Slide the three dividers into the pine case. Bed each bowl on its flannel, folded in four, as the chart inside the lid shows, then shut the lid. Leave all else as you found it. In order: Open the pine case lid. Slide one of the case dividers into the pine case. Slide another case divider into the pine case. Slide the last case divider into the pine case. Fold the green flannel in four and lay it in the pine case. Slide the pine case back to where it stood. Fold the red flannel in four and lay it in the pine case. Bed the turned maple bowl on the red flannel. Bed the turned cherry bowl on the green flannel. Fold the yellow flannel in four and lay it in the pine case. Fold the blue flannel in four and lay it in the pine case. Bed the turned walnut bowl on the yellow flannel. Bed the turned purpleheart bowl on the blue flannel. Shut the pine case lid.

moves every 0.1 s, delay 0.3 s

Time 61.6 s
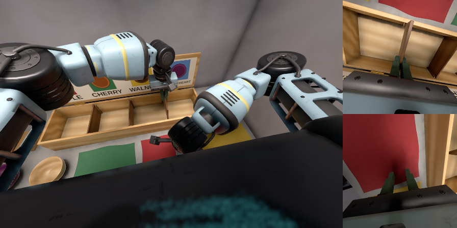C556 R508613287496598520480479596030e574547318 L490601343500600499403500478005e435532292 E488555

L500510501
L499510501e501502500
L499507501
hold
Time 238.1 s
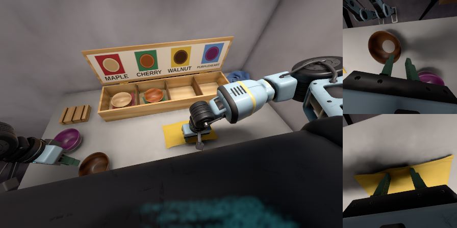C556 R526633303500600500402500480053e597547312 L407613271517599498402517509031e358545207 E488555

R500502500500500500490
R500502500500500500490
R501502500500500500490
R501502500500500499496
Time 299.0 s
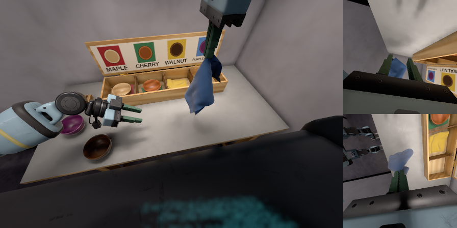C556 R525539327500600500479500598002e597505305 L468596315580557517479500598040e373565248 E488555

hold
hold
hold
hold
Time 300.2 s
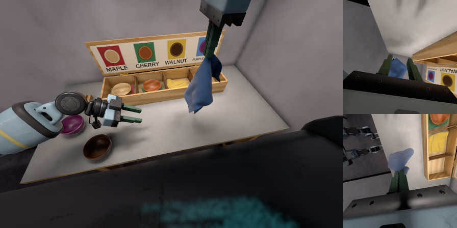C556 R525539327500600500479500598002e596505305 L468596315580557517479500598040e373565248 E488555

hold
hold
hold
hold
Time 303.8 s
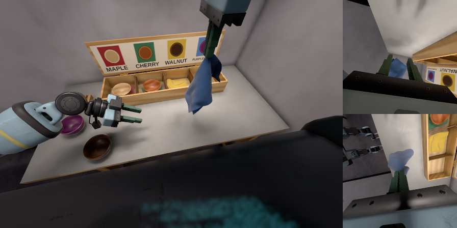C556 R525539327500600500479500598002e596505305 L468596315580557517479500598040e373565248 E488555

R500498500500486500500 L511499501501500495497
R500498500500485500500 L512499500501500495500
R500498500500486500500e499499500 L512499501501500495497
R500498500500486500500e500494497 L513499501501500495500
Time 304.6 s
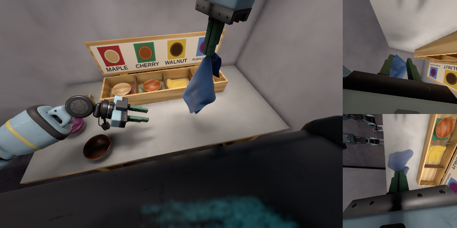C556 R525537327500600500450500586002e596505305 L476595315586548518479500598036e376570249 E488555

R500498500500485500500 L512499501501500495500
R500498500500485500500 L512500501501500495500
R500498500500486500500e500496498 L512499501501500495500
R500498500500486500500 L512499500501500495500
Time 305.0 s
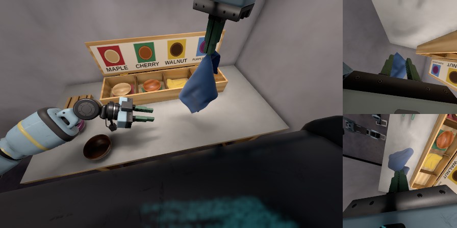C556 R525536327500600500432500573002e596504305 L481595316589541519479500598033e378573251 E488555

R500498499500485500500 L512499500501499495497
R500499500500485500500e501497498 L512499501501499495500
R500498500500486500500e500491495 L512499501501500495500
R500497500500486500500 L512499501501500495500
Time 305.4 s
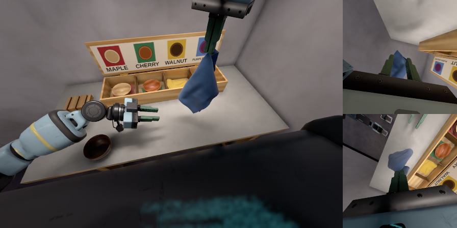C556 R525536328500600500417500556002e596504305 L486595316592534519479500598033e381578252 E488555

R500498500500485500500 L513500500501500495500
R500497500500485500500 L512498501501500495500
R500499500500486500500 L512499501501500495497
R500498500500486500500e499499500 L511499501501500495500
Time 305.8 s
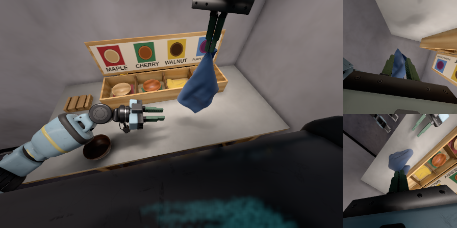C556 R525535327500600500407500536002e596501304 L492594316594527520479500598030e385582252 E488555

R500497500500486500500e499495498 L512499500501500495500
R500498500500486500500 L512499500501500495500
R500499500500485500500 L512499501501500495500
R500499501500485500500e500496498 L512500501501500495500
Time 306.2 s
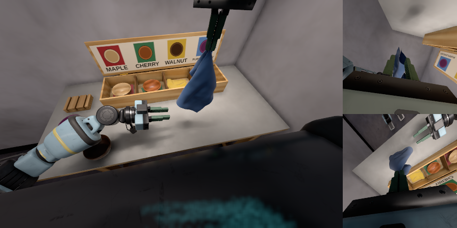C556 R525534327500600500401500514002e595502304 L497594317596519520479500598027e389587252 E488555

R500497500500486500500e501490494 L511499501501500495497
R500497499500489500500 L509499500501499496500
R500499500500492500500 L507500500
R500500500500495500500 L504498501500500499500
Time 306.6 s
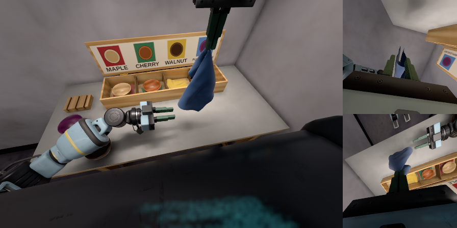C556 R525533327500600500400500492002e595501304 L503594317597511520479500598027e395592252 E488555

L501500500
R500500500
hold
hold
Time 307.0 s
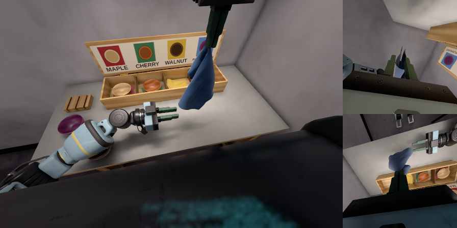C556 R525532327500600500402500479002e595500303 L506593318597507521479500598024e398595252 E488555

hold
hold
hold
hold
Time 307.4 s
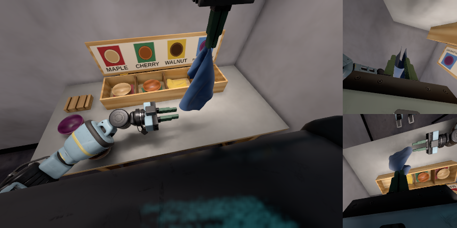C556 R525532327500600500402500479002e595500303 L506593317597507521479500598024e398595252 E488555

hold
hold
hold
hold
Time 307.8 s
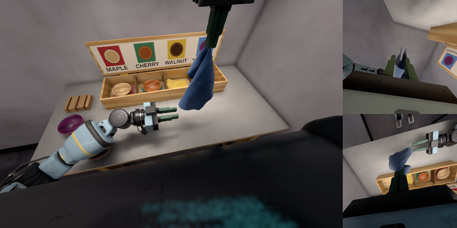C556 R525532327500600500402500479002e595500303 L506593317597507521479500598024e398595252 E488555

hold
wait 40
L512501502e507499508
L525502504500500500497e515500515
L533502506e522500518
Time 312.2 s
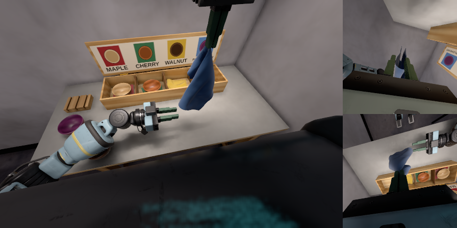C556 R525532327500600500402500479002e595500303 L506593317597507521479500598024e398595252 E488555

L536502507e526500519
L535500507e526499518
L530501506e523499515
L523500505e518498512
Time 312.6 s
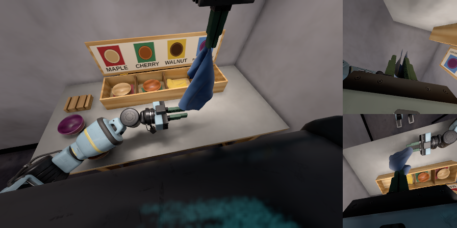C556 R525532327500600500402500479002e595500303 L517594320598507521479500598021e403595257 E488555

L517500503e513498508
L512500502e509498506
L507500501e506499504
L503500500e503500502
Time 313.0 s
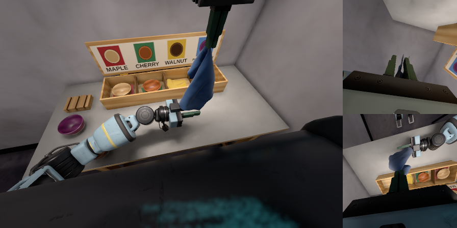C556 R525533327500600500402500479002e595500303 L529595322598507521479500598021e414595264 E488555

L501500500e501500501
Le500499500
hold
hold
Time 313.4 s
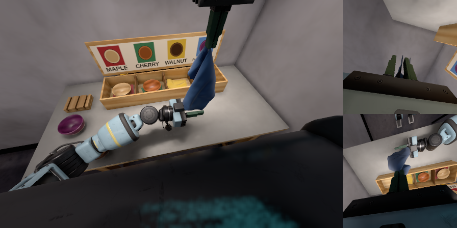C556 R525533327500600500402500479002e595500303 L532594323597507521479500598021e416594266 E488555

hold
hold
hold
hold
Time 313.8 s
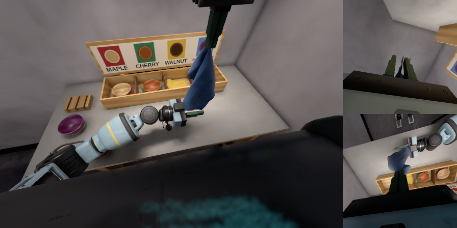C556 R525533327500600500402500479002e595500303 L532595323597507521479500598021e417594266 E488555

L501499502500500500497
L502498503500500500479
hold
hold
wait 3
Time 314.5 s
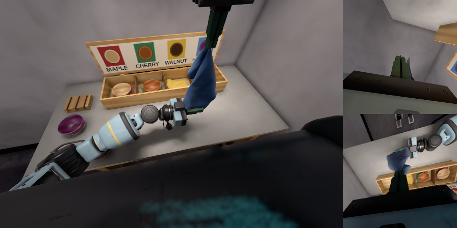C556 R525533327500600500402500479002e595500303 L532594323597507521479500598002e417594266 E488555

hold
hold
hold
hold
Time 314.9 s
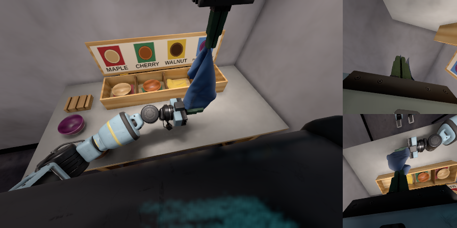C556 R525533327500600500402500479002e595500303 L532594323597507521479500598002e417594266 E488555

hold
hold
hold
hold
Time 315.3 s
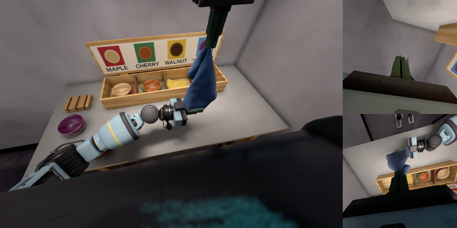C556 R525533327500600500402500479002e595500303 L532594323597507521479500598002e417594266 E488555

hold
R503501501500503500500 L495496499500500502500
R507503501500507500500 L489492498499500505500
R510505502500511500500 L482487497499500507500
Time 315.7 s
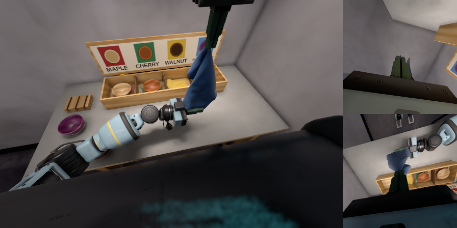C556 R525533327500600500402500479002e595500303 L532594323597507521479500598002e417594266 E488555

R513506503500513500500 L478484496498501509500
R514506503500514500500 L477483496498501511500e470451516
R514507502500514500500 L478482496498500511500e474450514
R512508502500515500500e511501494 L480483497497500511500e480456509
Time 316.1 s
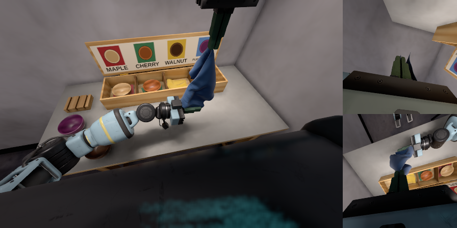C556 R528534328500600500401500489002e598501302 L528591323597513521478500598002e410586270 E488555

R510509502500515500500 L482483497497501511500e485460506
R509508502500514500500 L484483498498501511500e489463505
R508510502500514500500 L485484498498500512500e492467504
R507510502500515500500 L486484499498500512500e494470503
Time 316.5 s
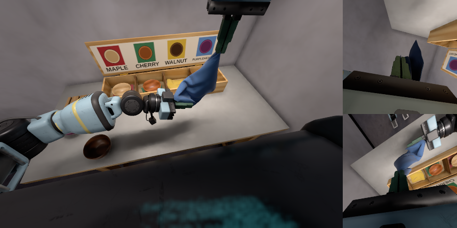C556 R534537329500600500401500511002e603502300 L518582321593530521479500598002e398565275 E488555

R507510501500515500500 L486482499498500511500e495470502
R507510501500514500500 L486483498497500511500
R507510501500515500500 L485483498498500511500
R505510501500515500500 L486483499498501511500
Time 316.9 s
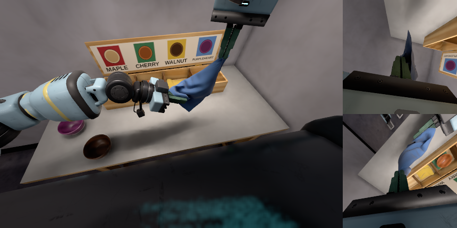C556 R537541330500600500406500533002e606503299 L511575320587546519479500598002e394550277 E488555

R503511501500514500500 L486483499498501511500
R501512500500514500500 L487482499498500511500
R499512499500515500500 L487482499498500512500
R497512499500515500500 L487481498497500512500
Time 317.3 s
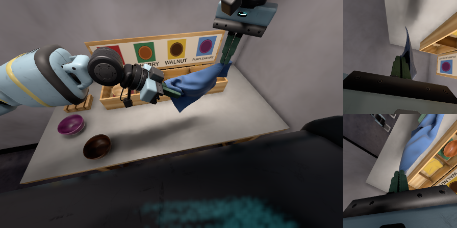C556 R540546330500600500415500553002e609505298 L505567319578560517479500598002e393538277 E488555

R496513499500514500500e498499501 L488480498497500511500e506472499
R496513499500514500500e497498501 L488480499498500511500
R496512499501515500500 L488480499498500511500
R496513499500515500500 L488481499498500512500
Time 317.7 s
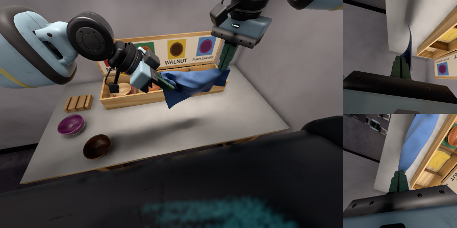C556 R540551330500600500429500570002e610507298 L499559318567573514479500598002e394528277 E488555

R494513499500515500500 L488479499498500512500
R492513499500514500500 L489479499498500511500
R490513498500514500500 L489479500498500511500
R488514497500515500500 L489479500498500511500
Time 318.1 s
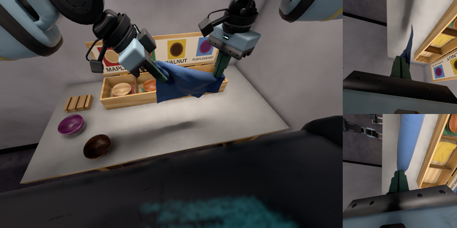C556 R538557330500600500447500585002e609507299 L494550318553584512479500598002e398517277 E488555

R487514497500514500500 L490479500498500511500
R489511498500511500500 L492483500498500509500
R493507499500508500500e493497502 L494488500499500507500e509485498
R497504499500505500500 L497494500
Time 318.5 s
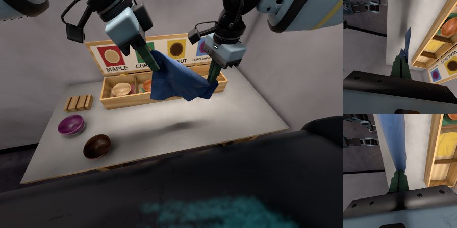C556 R534563329500600500467500594002e606508301 L489540317538592508479500598002e403508276 E488555

hold
R500501500
hold
hold
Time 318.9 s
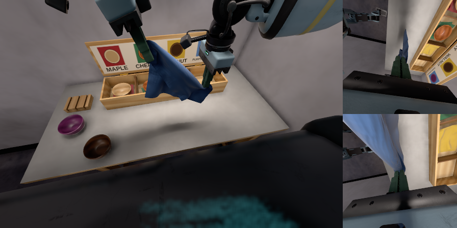C556 R530566328500600500479500598002e603507303 L486535317529596506479500598002e407502276 E488555

hold
hold
hold
hold
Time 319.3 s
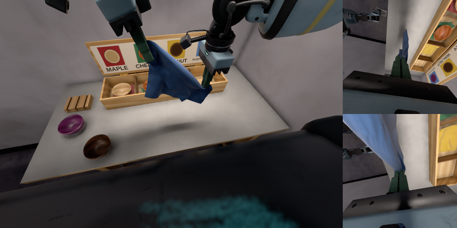C556 R530566328499600500479500598002e603507303 L486535317529596506479500598002e407502276 E488555

hold
hold
hold
hold
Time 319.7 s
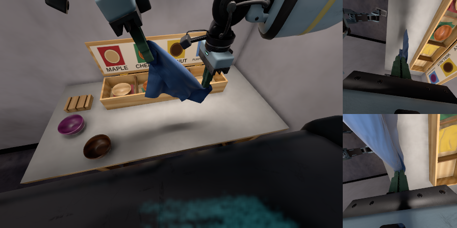C556 R530566328499600500479500598002e603507303 L486535317529596506479500598002e407502276 E488555

R500501500500500499514
hold
hold
hold
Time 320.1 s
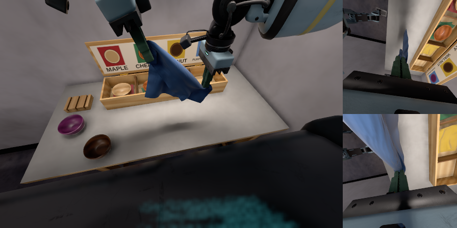C556 R530566328499600500479500598002e603507303 L486535317529596506479500598002e407502276 E488555

R501500500500500501500
R503501501500500503500
R506503501499500506503
R511505502498500511500
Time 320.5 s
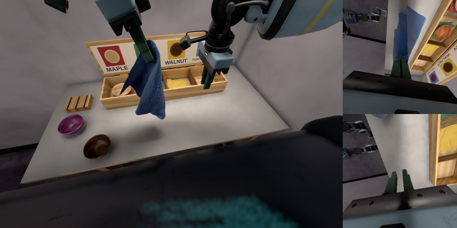C556 R530567328500600500479500598016e603507303 L486535317529595507479500598002e407502276 E488555

R514507503497500515503
R516508503497500516500
R515508503497500516500
R510509502497500516500
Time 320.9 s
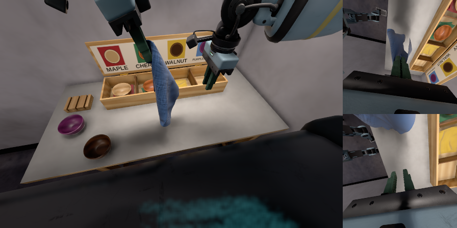C556 R533568329491600498479500598019e609511301 L486535317529595507479500598002e407502276 E488555

R506511500496500516500
R502514499496500516500
R499515499497500517503
R497515499497500517500
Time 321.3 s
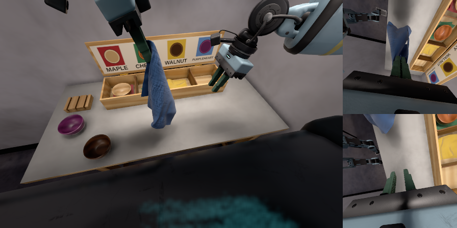C556 R539571330467594493479500598022e622521293 L486535317529595507479500598002e407502276 E488555

R497514499496500516500
R498514499496500516500
R498514498497500516500
R497514498497500516500
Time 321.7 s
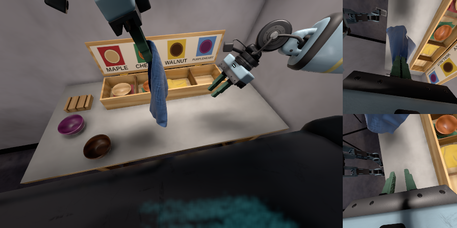C556 R539578330444582488479500598025e629530288 L486535317529595507479500598002e407502276 E488555

R496513498497500517500e504512495
R493514498497500517500
R489515497497500516500
R485515496497500516500
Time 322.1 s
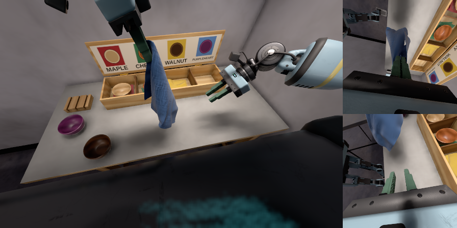C556 R537584329426566484479500598025e632537284 L486535317529595507479500598002e407502276 E488555

R484515496496500516500
R485515496496500516500
R485514496497500516500
R487512497498501514500
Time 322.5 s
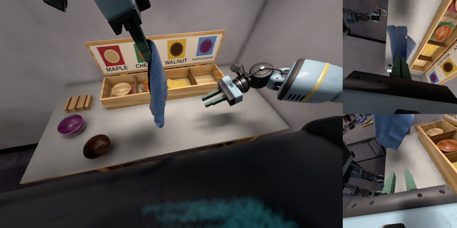C556 R533590328412544481479500598025e632543284 L486535317529596507479500598002e407502276 E488555

R491509498498501510500
R495505499499500506500
hold
hold
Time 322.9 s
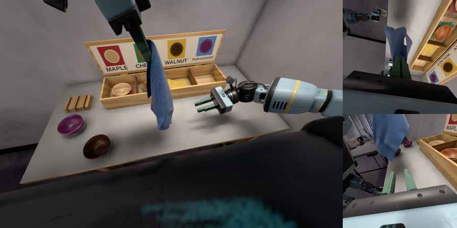C556 R527596326405522480479500598025e629553287 L486535317529596507479500598002e407502276 E488555

hold
hold
hold
hold
